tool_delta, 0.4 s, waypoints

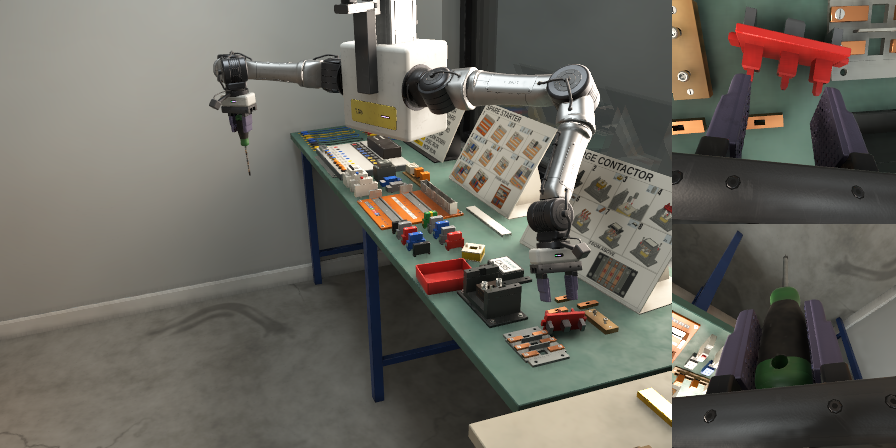R -324 449 1811, 0 100 0, -92 0 38, 31. L 435 695 1123, 2 89 -45, -100 0 -6, 47. Base. Camera 763, -3 40 92, 100 7 0

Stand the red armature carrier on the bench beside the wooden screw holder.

R500500499500500500469 L493502500499506503538 B500500500
